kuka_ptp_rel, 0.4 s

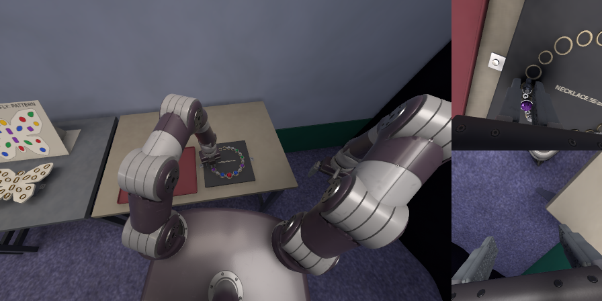R joints 37 18 27 110 0 26 -13, 326 -391 137, 0 1 -100, 43 91 0, 94. L joints -12 34 38 90 -1 18 -143, 420 111 28, 0 1 -100, 41 -91 -1, 20. Torso joints 746. Base. Camera 13 4 790, 55 4 -83, 7 -100 0

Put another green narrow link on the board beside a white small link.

L: PTP_REL {A1 1.63, A2 -4.56, A3 -0.30, A4 3.41, A5 0.01, A6 1.47, A7 3.01}
